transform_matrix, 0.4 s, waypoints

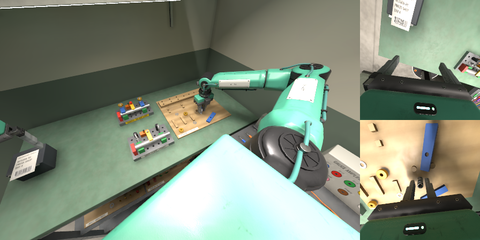R 460 -523 903, 0 0 -100, -20 -98 0, 27. L 566 237 1093, 0 0 -100, 0 -100 0, 110. Base. Head -40 48. Camera 115 -52 1444, 51 -43 -75, -64 -77 0
right matrix: 0.981 -0.196 -0.002 0.460 -0.196 -0.981 -0.001 -0.523 -0.002 0.001 -1.000 0.903; gripper: 0.027
left matrix: 1.000 0.000 -0.002 0.566 0.000 -1.000 0.001 0.237 -0.002 -0.001 -1.000 1.093; gripper: 0.110
base: 0.000 0.000 0.000
head: -0.695 0.843

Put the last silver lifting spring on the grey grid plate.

right matrix: 0.981 -0.196 0.004 0.460 -0.196 -0.981 -0.006 -0.523 0.005 0.005 -1.000 0.904; gripper: 0.000
left matrix: 1.000 0.000 -0.001 0.566 0.000 -1.000 -0.001 0.237 -0.001 0.001 -1.000 1.093
